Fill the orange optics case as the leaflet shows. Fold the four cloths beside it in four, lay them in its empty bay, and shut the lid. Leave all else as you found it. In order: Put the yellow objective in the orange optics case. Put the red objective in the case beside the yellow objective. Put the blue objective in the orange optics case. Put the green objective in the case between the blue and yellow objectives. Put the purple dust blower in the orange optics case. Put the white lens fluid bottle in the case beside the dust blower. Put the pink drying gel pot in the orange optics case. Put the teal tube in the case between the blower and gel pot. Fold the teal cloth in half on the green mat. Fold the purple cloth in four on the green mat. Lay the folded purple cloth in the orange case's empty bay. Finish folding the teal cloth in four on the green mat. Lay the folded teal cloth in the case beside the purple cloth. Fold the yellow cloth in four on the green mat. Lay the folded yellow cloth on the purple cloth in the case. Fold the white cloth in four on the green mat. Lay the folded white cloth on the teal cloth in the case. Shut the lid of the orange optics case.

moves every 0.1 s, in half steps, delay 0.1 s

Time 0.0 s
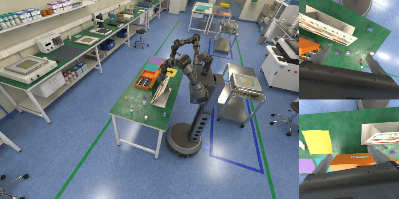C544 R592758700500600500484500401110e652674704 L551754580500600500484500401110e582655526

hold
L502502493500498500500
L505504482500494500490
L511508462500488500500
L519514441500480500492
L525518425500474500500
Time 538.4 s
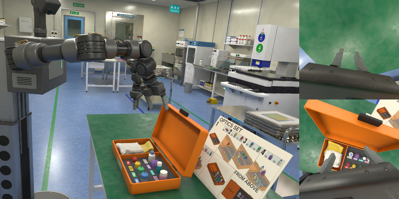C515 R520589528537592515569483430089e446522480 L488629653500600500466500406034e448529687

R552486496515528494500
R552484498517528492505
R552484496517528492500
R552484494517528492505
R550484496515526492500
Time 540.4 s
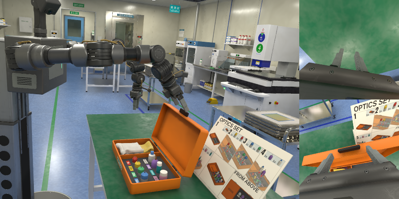C515 R547586527554582517530500405101e452528492 L488630653500600500466500406034e448529687

R515522506
R515520504
R513518505
R508512503500500498497
R504508502
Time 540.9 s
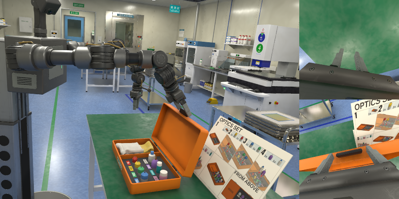C515 R550591528554582517530500405101e453532499 L488630653500600500466500406034e448529687

R502504500
hold
hold
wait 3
R500498500500500500497
hold
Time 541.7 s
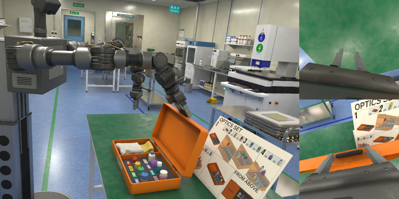C515 R551592528555582517530500405098e454533499 L488630653500600500466500406034e448529687

hold
R498500500500500500497
hold
R500500500500500500497
R500500500
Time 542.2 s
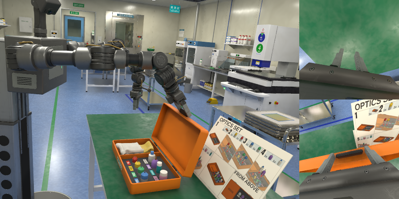C515 R551592528555582517530500405089e454533499 L488630653500600500466500406034e448529687

R500500500500500500497
hold
R500500500500500500497
hold
R498500500500500500497
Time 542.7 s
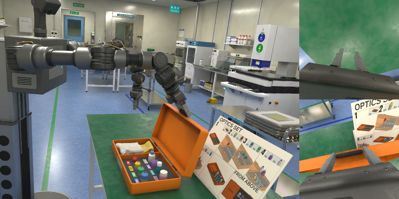C515 R551592528555582517530500405083e454533499 L488630653500600500466500406034e448529687

hold
R500500498500500500497
hold
R500500498500500500497
hold
R500500498500500500497
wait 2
R496498496
R487496495
R477492491
